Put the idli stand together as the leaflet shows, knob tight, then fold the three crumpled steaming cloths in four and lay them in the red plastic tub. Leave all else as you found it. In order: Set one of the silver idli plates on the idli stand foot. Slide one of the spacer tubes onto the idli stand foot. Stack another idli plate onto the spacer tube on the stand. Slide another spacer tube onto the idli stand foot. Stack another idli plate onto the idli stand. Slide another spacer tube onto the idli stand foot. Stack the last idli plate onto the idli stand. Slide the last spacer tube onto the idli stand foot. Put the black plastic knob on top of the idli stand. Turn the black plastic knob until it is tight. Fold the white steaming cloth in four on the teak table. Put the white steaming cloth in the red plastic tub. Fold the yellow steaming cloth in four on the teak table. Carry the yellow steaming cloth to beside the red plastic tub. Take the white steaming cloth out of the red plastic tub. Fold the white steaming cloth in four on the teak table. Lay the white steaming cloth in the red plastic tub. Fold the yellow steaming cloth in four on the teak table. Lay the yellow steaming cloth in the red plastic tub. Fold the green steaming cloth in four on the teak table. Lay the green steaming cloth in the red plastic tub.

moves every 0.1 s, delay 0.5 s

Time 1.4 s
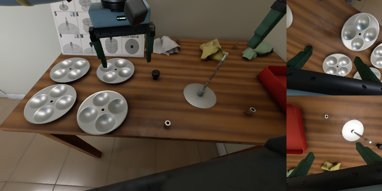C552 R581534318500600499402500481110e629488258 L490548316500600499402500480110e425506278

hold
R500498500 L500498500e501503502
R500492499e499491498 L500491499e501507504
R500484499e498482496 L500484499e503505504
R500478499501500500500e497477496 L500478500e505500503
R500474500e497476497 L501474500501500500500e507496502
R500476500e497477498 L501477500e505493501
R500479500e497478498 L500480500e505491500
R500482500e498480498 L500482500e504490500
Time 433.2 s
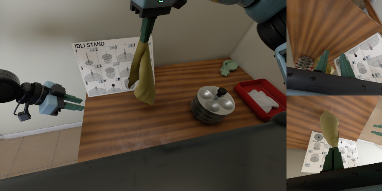C552 R502546342478598504431487429002e582521316 L441597312552582525452503588029e364547238

R502500498502487501500 L516499508504503492500
R502500497502488500500 L516499508503503493500
R502500497502488500500 L515498509503502493500
R501499498502487501500 L516498508504502493500
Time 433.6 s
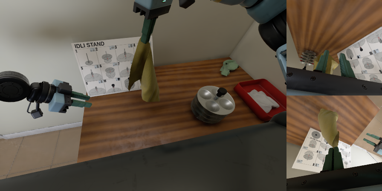C552 R502545341477597501446489417002e583521316 L448596316561574527456503590029e365548242

R501500498502487501500 L515499508504502493500
R502500498502487500500 L516499508504503493500
R502500497502487500500 L515498508504503493500
R501499497502488501500 L515498508503503493500e507509508
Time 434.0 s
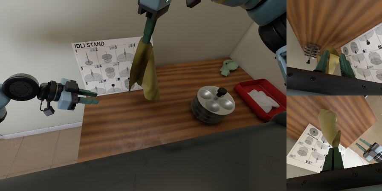C552 R503545340476597500463491407002e584522316 L455595320570565528460503592029e367552245

R502500498502488501500 L515499508503502493500e507509508
R502500498502487501500 L516499508504502493500e507512507
R502500498501488500500 L514499506503502493500
R501499498501490500500 L512497506503502494500
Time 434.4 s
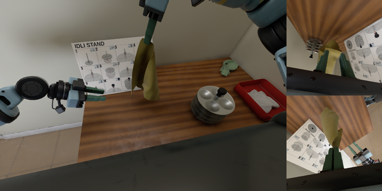C552 R504545339475597498483493402002e584524316 L462595323578556529464502593029e370557248

R500499498501493500500 L509499505502502496500
R501500499501495500500 L506500503501501497500
L503500501501500498500
R500500500500499500500 L501500501
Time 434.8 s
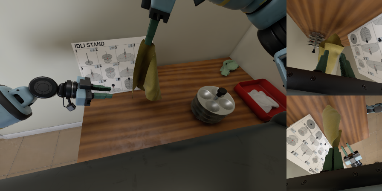C552 R505545338475597496502496400002e584525316 L468594326584545528468501595029e373562252

hold
L500500500
hold
hold
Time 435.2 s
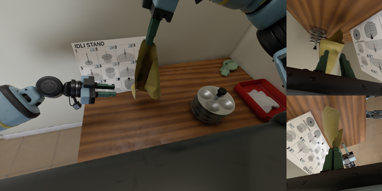C552 R505545338475597495510497401002e584525316 L471594328587541528469500595029e375566253

hold
hold
hold
hold
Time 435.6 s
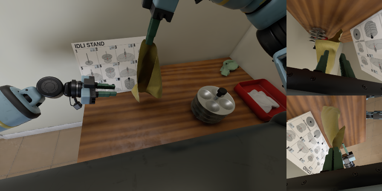C552 R505545338475597495510497401002e584525316 L471594328587540528469500595029e375566253

hold
hold
hold
hold
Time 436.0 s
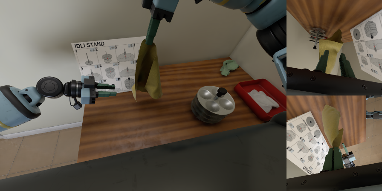C552 R505545338475597495510497401002e584525316 L471594328587540528469500595029e375566253

hold
hold
hold
hold
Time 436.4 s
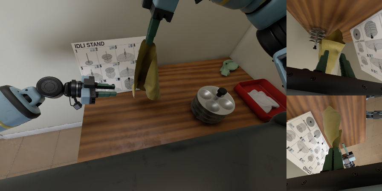C552 R505545338475597495510497401002e584525316 L471594328587540528469500595029e375566253

hold
hold
hold
R500500499500502500500e502497499 L501500500
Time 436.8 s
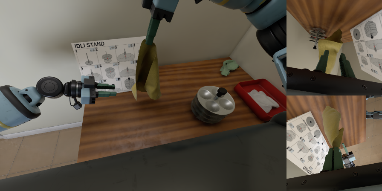C552 R505545338475597495510497401002e584525316 L471594328587540528469500595029e375566253

R500500499499505500500e504497498 L501501500500499500500
R500500499499508500500 L502501501500497499500
R500500499499510500500 L502502501501497499500
R500500499499510500500 L502503501501497499500
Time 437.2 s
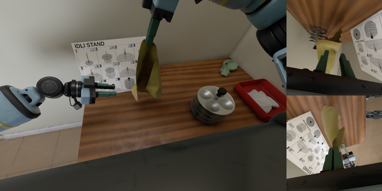C552 R505545338475597495510497401002e584525316 L471594328587540528469500595029e375566253

R500500499499510500500 L501501501500496499500
R500500499499511500500 L502501501500496499500
R500500498499511500500 L502502501501497499503
R499500498498511500500 L502502501501497499500
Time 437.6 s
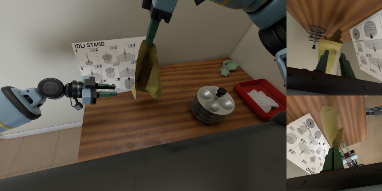C552 R505545337475597496499496400002e585524316 L472595329586540531466500594029e375566253

R499500499498511500500 L502502501501496499500
R500500499499511500500 L502501501500496499500
R500500499499512500500 L502502500500496500500
R500500499499512500500 L502502501500496500500
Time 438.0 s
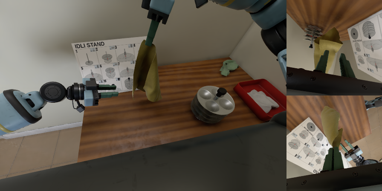C552 R505545337474597499483494402002e586524316 L473595329585538536461500592032e375566252

R500500499498511500500 L502502501501497499500
R500500499498511500500e501496499 L502502501501497499500
R500500499499511500500 L501502501500496499500e499491504
R500499498499511500500 L501502501500496499500
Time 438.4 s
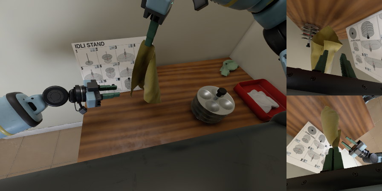C552 R505545336474597501465492406002e587523315 L474596329583537541456500590032e374565252

R500500498499511500500 L502502501501496499500
R500500499499511499500 L502502501501496500500
R501500499498511500500 L502501501500497499500
R500500498498511500500 L503501500500497499500
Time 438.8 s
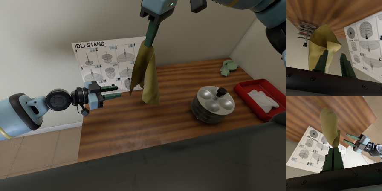C552 R505545336475597504450491414002e588522315 L474597330581536546451500587032e374563253

R500500498499511500500 L502503500500497499500
R500500499499511500500 L501502501501496499500
R500500499498511500500 L502501501501496499500
R500500499498511500500e499495499 L502502501500496499500
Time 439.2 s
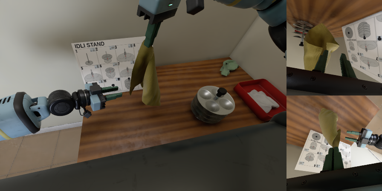C552 R505545335476597506436489424002e588521315 L475597330579534551446500584032e374559255

R500500499499511499500 L501502501500496499500
R501500498499510499500 L501502501501497499500
R500500498499508500500 L501502501501497499500
R500500499499507500500 L501501501
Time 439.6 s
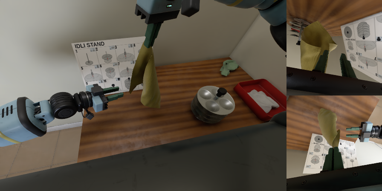C552 R505545335478597508424488436002e588520314 L476598331577533555442500581032e376570251

R500500500499505500500 L501501500500499500500
R500500500 L501500500500499500500
R500500500500501500500
L500500500
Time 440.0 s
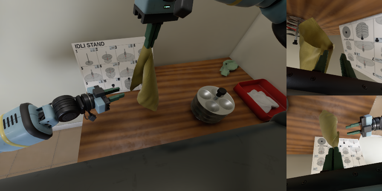C552 R505545334480597510415487448002e587519314 L477599331574531560437500578032e378577249

hold
hold
hold
hold
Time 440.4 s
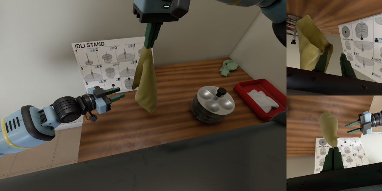C552 R505545334480598510413487453002e587519314 L477599331573531561436500577032e378579248

hold
hold
hold
hold
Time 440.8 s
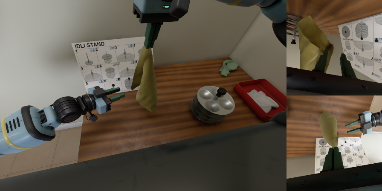C552 R505545334480598510413487453002e587519314 L477600331573531561436500577032e378579248

hold
hold
hold
hold
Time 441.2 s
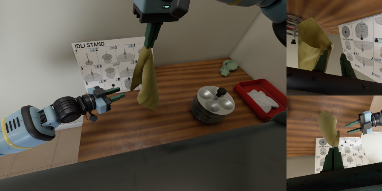C552 R505545334480598510413487453002e587519314 L477600331573531561436500577032e378578248

hold
hold
hold
hold
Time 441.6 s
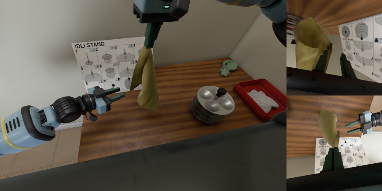C552 R505545334480598510413487453002e587519314 L477599331573531561436500577032e378578248

hold
hold
hold
hold
